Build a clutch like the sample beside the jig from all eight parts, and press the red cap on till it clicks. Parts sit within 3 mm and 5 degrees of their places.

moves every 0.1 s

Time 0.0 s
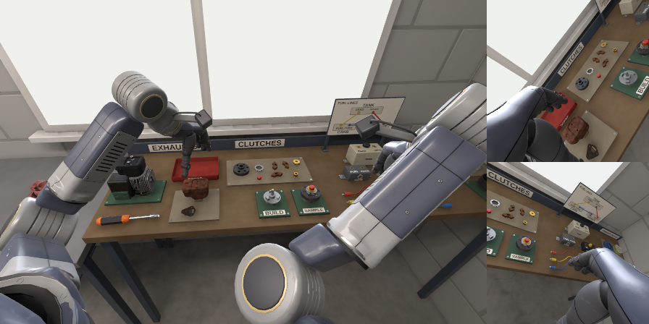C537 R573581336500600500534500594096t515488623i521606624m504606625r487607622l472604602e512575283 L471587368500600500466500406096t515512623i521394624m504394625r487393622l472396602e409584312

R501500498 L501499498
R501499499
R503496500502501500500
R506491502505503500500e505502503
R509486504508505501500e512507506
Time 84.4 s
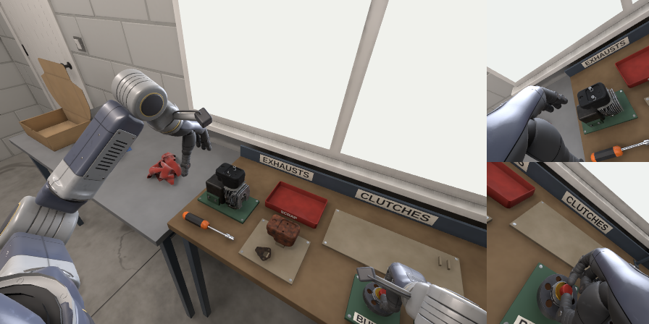C537 R582639307497600506554497584005t518532606i518560607m507544564r490543557l479542552e627579229 L471586369500600500466500406096t515512623i521394624m504394625r487393622l472396602e409584314

R501517500
R501518500
R501517500
R501513501e500502503
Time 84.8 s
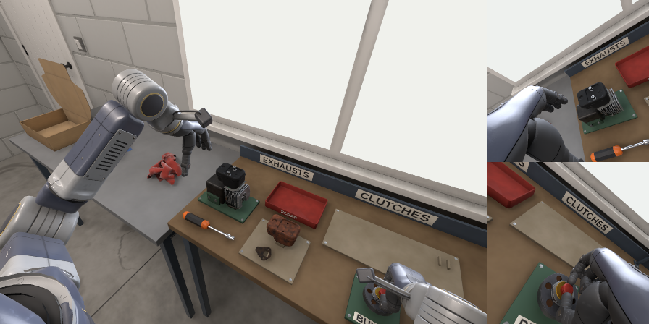C537 R582639307497600506554496584005t518533604i518561606m507544563r490543556l478542551e627580229 L471586369500600500466500406096t515512623i521394624m504394625r487393622l472396602e410584314

R501508501e500499504
R501505500e500500502
R501503500e500500501
R501502500
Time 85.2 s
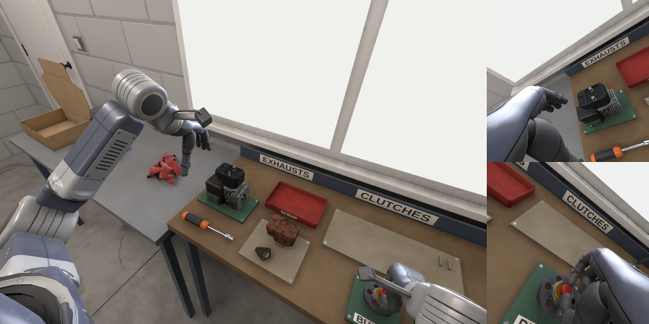C537 R582639307497600505554498584005t518533606i518560607m507544563r490543556l478542551e627578229 L470586369500600500466500406096t515512623i521394624m504394625r487393622l472396602e409584313

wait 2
Rt502519489i504481488m500501499r500500499
Rt501515492i503484491l500501499
R501502500t501511495i502488494m500501499
R500501500t500507496i501491496
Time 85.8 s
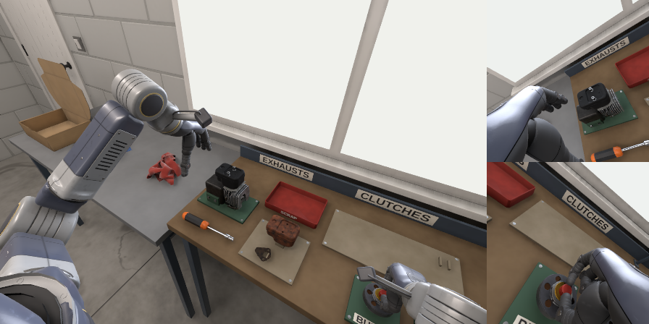C537 R582639306497600504554498584006t518532606i519560608m506546562r490543556l478542550e627578228 L470586368500600500466500406096t515512623i521394624m504394625r487393622l472396602e409584313

R500500500t500506497i500493497
R501499500t501504498i501494498
Rt501503498i501495498
Ri501496498m500499501r500500501l501499501
Rt501502498m500499502l501499502
Rt500502498i500497498m500499503r500499502l501499502
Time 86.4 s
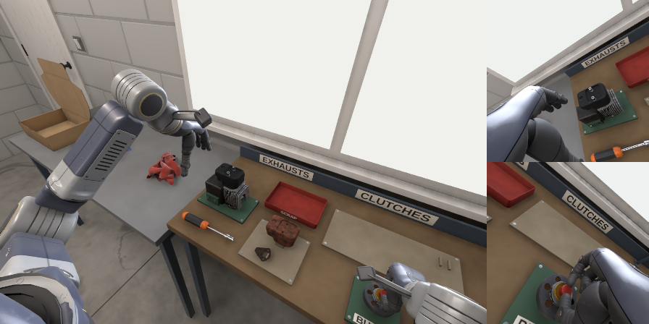C537 R581639306497600504554498584005t518532607i518560608m507545563r490543556l478542551e627578228 L470586368500600500466500406096t515512623i521394624m504394625r487393622l472396602e409584313

Rt500501499i500498499
Ri500499500m500500499r500500499l500500499
R500497500t500499500i500501500
R500491499t500498500i500502500
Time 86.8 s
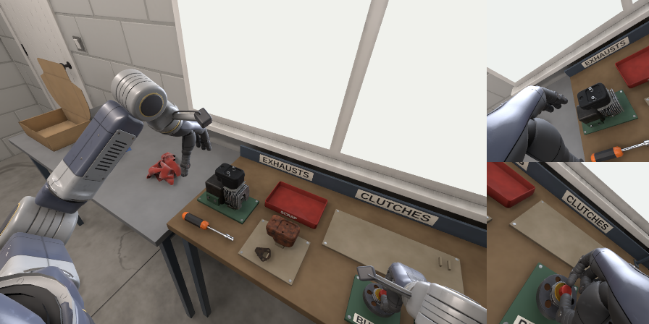C537 R581638306497600504554498584006t518532607i518560608m507545564r490543556l478541551e627578228 L470586368500600500466500406096t515512623i521394624m504394625r487393622l472396602e409584313

R500483499t500496500i500504500
R500475498t499492500i499509500m500500503r500499502l500500501e503485501
R500468497t498488500i498515499m500500506r500499504l500499503e503480501
R500462492t498489500m500498507r500497505l501497504e503478496
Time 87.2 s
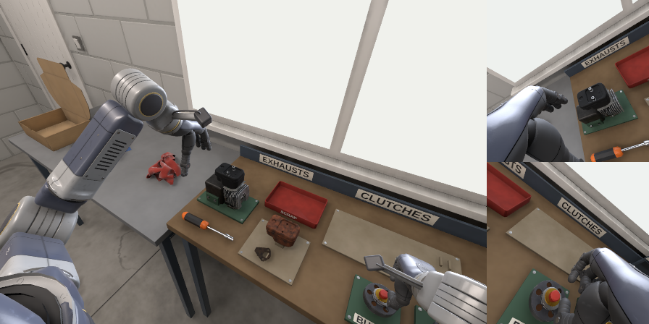C537 R582628306497600504554498584019t517523607i517569608m507544566r490542558l478541552e628572228 L470586368500600500466500406096t515512623i521394624m504394625r487393622l472396602e409583313

R501461486m500499507r500499506l501498505e503477489
R502468481t500498500m500500505
R503477479r500501503l501500503
R503487480m500500502r500500502l500500502
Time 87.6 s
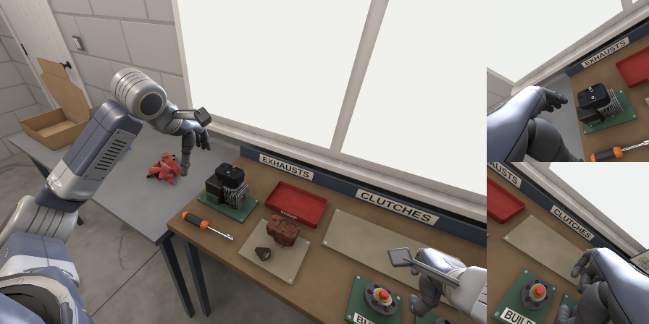C537 R582615300497600504554498584028t516517607i516577607m507544573r490541563l479539557e629564221 L470586368500600500466500406096t515512623i521394624m504394625r487393622l472396602e409583313

R502494485r500500502l500500502
R501498492
R500500497
Rr500499501
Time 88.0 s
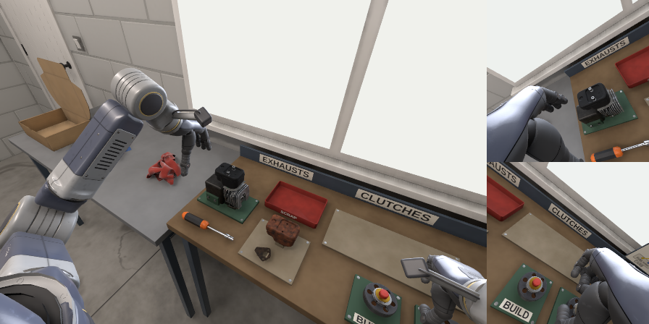C537 R583612295497600504554498584028t516517607i516577607m507543574r490541566l479539559e629563216 L470586368500600500466500406096t515512623i521394624m504394625r487393622l472396602e409583313

hold
hold
hold
hold
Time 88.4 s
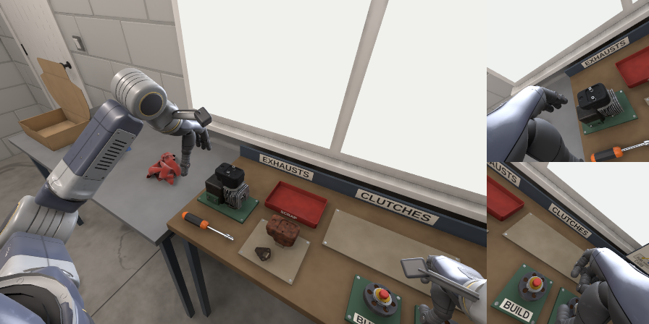C537 R583612295497600504554498584028t516517607i516577607m507543574r490540566l479539559e629563216 L470586368500600500466500406096t515512623i521394624m504394625r487393622l472396602e409583313

hold
hold
